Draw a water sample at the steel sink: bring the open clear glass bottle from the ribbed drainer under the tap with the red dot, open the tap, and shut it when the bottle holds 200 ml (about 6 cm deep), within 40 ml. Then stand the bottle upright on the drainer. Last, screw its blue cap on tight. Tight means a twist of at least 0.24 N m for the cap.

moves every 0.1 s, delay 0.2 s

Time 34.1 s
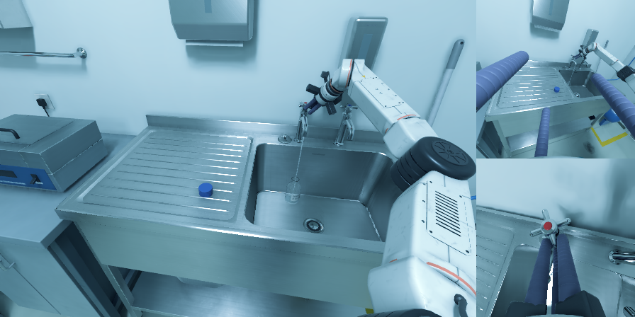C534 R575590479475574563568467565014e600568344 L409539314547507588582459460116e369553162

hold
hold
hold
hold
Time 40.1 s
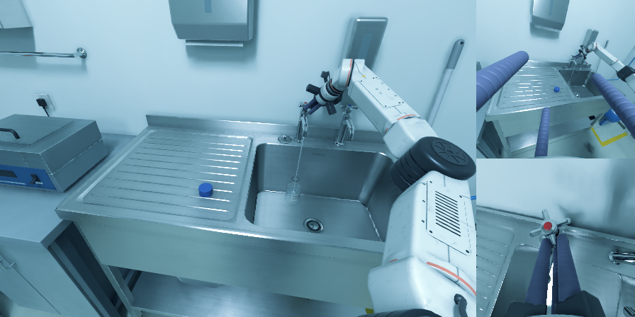C534 R575590479475574563568467565014e600568344 L409539314547507588582459460116e369553162

hold
hold
hold
hold
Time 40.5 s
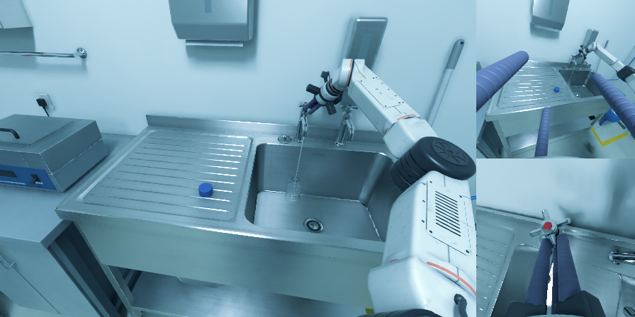C534 R575590479475574563568467565014e600568344 L409539314547507588582459460116e369553162

hold
hold
hold
hold
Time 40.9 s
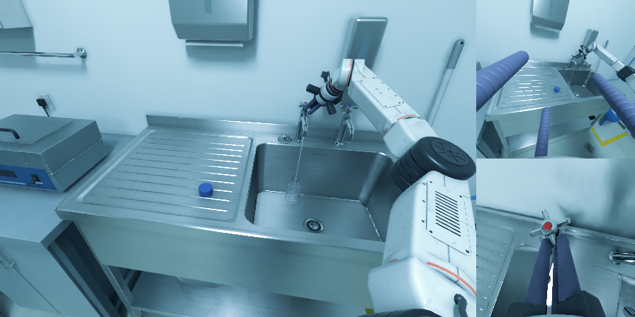C534 R575590479475574563568467565014e600568344 L409539314547507588582459460116e369553162

hold
hold
R506498503501503499500
R505498501501508499500
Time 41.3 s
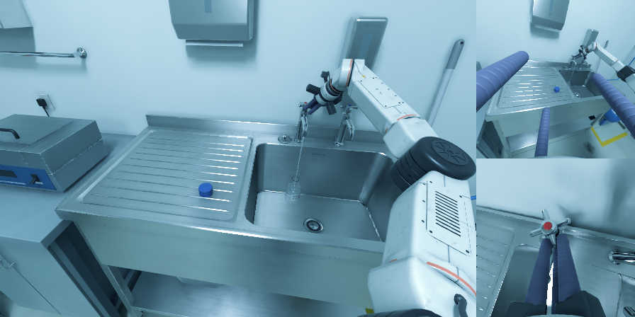C534 R575590479475574563568467565014e600568344 L409539314547507588582459460116e369553162

R503498500501515500500
R501498499501517500505
R498498498501517500500
R496498497501517501500
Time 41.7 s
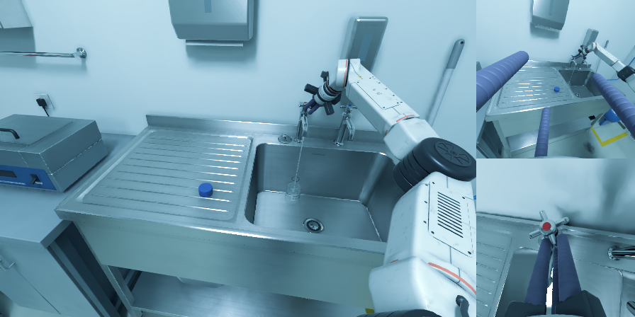C534 R574590479485573566576466555016e602569343 L409539314547507588582459460116e369553161

R495498497500517501500
R494498497500517501500 L500499498
R492498498500516500500
R491498498500516500500
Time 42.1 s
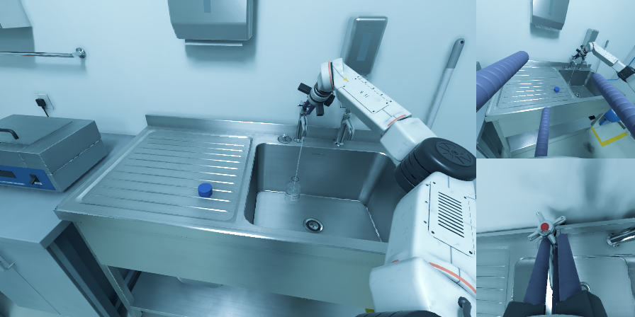C534 R573590478502573568588466534016e600568343 L409539314547507588582459460116e369553161

R491498499500516501500
R491498500500516500500
R491498501501515500500
R492498501501509500500
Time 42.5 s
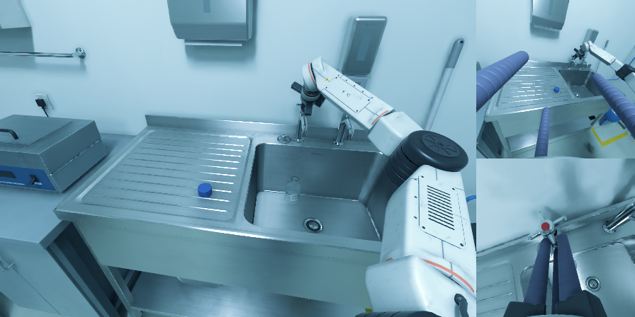C534 R571590478519573565593466511016e593565347 L409539314547507588582459460116e368553161

hold
R492498501 L499499498
L498500498
hold
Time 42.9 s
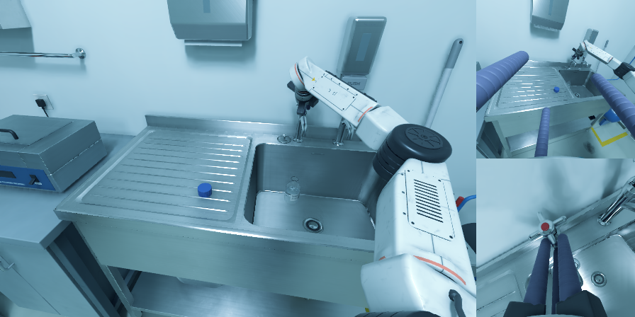C534 R570590478527573563594465500016e589564349 L409539314547507588582459460116e368553161

hold
hold
hold
hold
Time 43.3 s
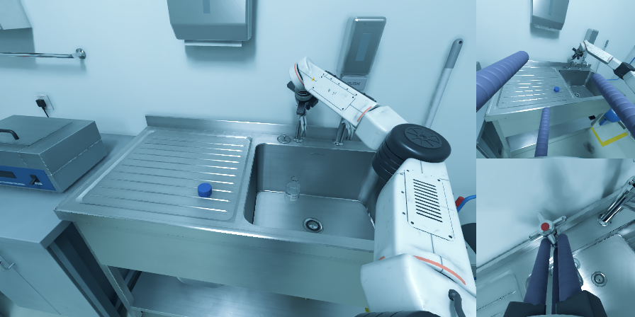C534 R570590478527573563594465500016e589564349 L409539314546507588582459460116e368553162

R494497499500493500514
R495495496500487500500
R493486487500490501500
R494479476500496501500
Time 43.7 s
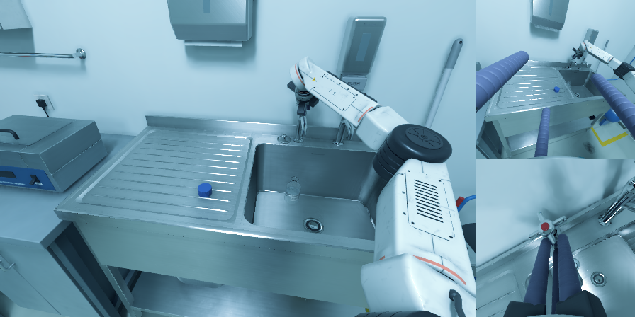C534 R570590478523573564594465506017e592564348 L409539314547507588582459460116e368553161

R495485466500497501500
R499499461500496500500 L502498497
R499511458499494500500
R497518455498493500500
